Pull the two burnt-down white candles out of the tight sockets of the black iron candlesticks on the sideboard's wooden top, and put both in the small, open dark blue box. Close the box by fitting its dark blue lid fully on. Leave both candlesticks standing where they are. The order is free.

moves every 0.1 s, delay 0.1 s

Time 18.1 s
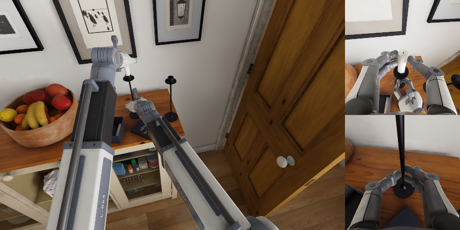C545 R449656424459551576588500548003t500490646i512510648m488509647e486622356 L449596425497551586600500504017t500518646i512484648m488484647e452574349

Rt500506497i500492497m500494497 Lt500496498i500505498m500502499
Rt500511494i500487495m500489496 Lt500489496i500510497m500506497
Rt500515492i500484493m500486494 Lt500483493i500514495m500510495
Lt500483493i500514495m500511496
L501498498
L501495498
Rm500489496 L500492499m500511496
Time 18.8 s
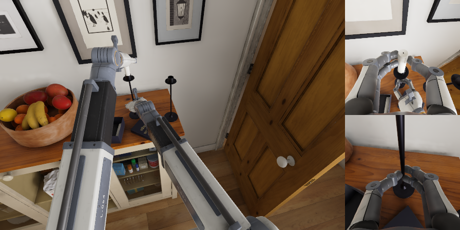C545 R449656424459551576588500548000t500491645i512509647m488507646e486622356 L449596425497551586600500504014t500516645i512485647m488485646e452574349

L500489499
L500487499
L501485498
L500485499
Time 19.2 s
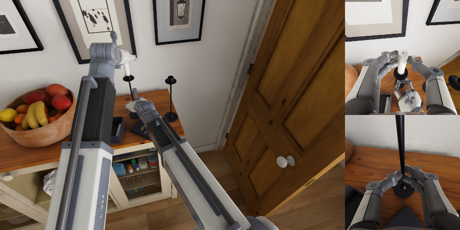C545 R448656424459551576588500548000t500491645i512509647m488507646e486622356 L449592425497551586600500504014t500516645i512485647m488485646e452571349

L500484499
L500485499
hold
hold
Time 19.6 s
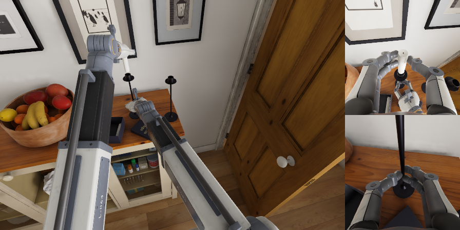C545 R448656424459551576588500548000t500491645i512509647m488507646e486622356 L449587425497551586600500504014t500516645i512485647m488485646e452566350

L500498498
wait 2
Rt500507497i500492497m500495498 L496501493496500501500
Rt500499500i500499500m500499500 L491505488491499501500
Rt500499500i500502500m500502500 L487510483487498501500
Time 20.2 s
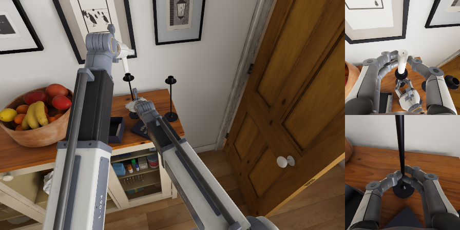C545 R448656424459551576588500548000t500491645i512509647m488507646e486622356 L448587423496554584600501504014t500516645i512485647m488485646e451565349

Rt500498500i500503500m500503500 L486516482484497502500
Rt500497500i500504500m500504500 L485522481482497502500
R501498498t500492499i500508499m500509500 L485527482480497502500
R504495492t500484500i500515499m500517500 L485532484480496502500
